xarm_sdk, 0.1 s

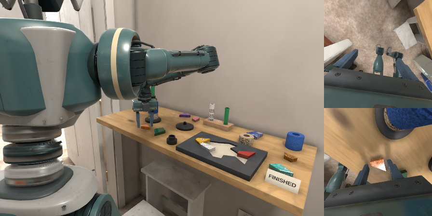R 399 -201 23, 0 0 -100, 36 -93 0, 53. L 340 220 172, 0 0 -100, 4 -100 0, 110. Base. Camera -443 -354 357, 96 8 -28, 9 -100 1
right.set_servo_cartesian([399.5, -201.2, 23.2, 179.9, 0.3, 20.9])
right.set_gripper_position(408)
left.set_servo_cartesian([339.8, 220.1, 172.2, -179.7, 0.0, 2.4])
left.set_gripper_position(850)
base.move(0.0, 0.0, 0.0)

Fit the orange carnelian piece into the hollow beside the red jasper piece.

right.set_servo_cartesian([399.5, -201.0, 20.8, 180.1, -0.2, 20.9])
right.set_gripper_position(230)
left.set_servo_cartesian([339.8, 220.0, 172.2, -179.7, 0.0, 2.4])
